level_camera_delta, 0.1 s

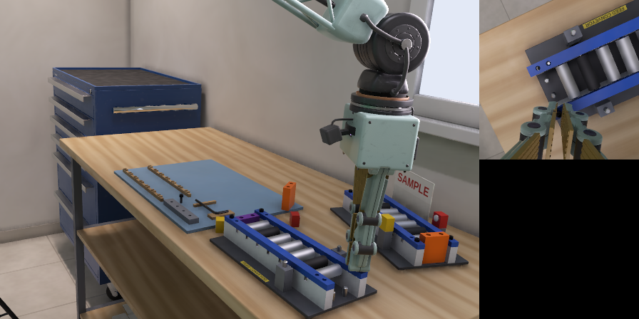R 215 352 704, -1 100 -1, -2 1 100, 8. Base. Camera 429, 2 27 96, 100 -6 0

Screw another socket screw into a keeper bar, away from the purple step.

R502501500500541499492 B500500500
